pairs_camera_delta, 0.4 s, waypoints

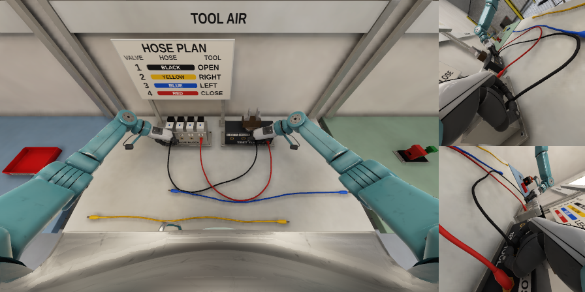R 177 -24 728, -12 28 95, -99 -4 -11, 0, tips 22 37 104, 18 58 107, 6 45 62. L -233 -5 715, 10 44 89, -99 11 6, 0, tips 18 -38 105, 19 -54 108, 7 -45 63. Base. Head 0 55. Camera 635, 0 -57 -82

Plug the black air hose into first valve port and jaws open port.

R: position x=+4 y=-16 z=+6 rotation rx=+0.3 ry=+0.4 rz=+0.8 grip=+1 thumb thumb_x=-2 thumb_y=+14 thumb_z=-7 index index_x=+4 index_y=-16 index_z=-10 middle middle_x=+0 middle_y=-1 middle_z=+1 | L: position x=-1 y=-17 z=+10 rotation rx=+0.1 ry=-0.1 rz=-0.2 thumb thumb_x=+2 thumb_y=-16 thumb_z=-9 index index_x=+4 index_y=+16 index_z=-11 middle middle_x=+0 middle_y=+1 middle_z=+0 | base forward=+0 left=+0 turn_left=+0.0
